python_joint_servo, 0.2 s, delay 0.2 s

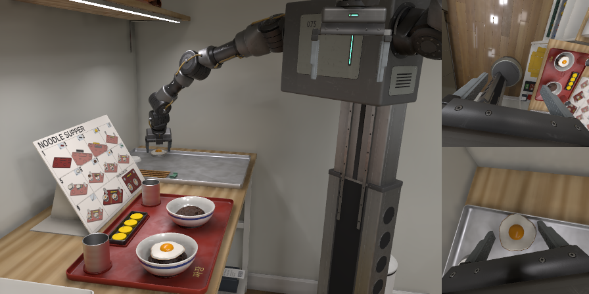R joints 51 67 -123 41 -34 3 19, 230 -877 835, -19 -48 -86, -93 37 0, 90. L joints 138 39 -107 139 -70 34 -128, 359 236 1274, 0 0 -100, 66 -75 0, 110. Torso joints 881. Base. Camera 979 696 1324, -56 -79 -26, -82 57 2
right.servo_j([0.882, 1.166, -2.145, 0.709, -0.597, 0.044, 0.324])
right.gripper.move(0.090)
left.servo_j([2.404, 0.673, -1.870, 2.422, -1.228, 0.599, -2.233])
left.gripper.move(0.110)
torso.move(0.881)
base.move(0.000, 0.000, 0.000)

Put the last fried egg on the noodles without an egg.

right.servo_j([0.862, 1.151, -2.142, 0.689, -0.588, 0.045, 0.335])
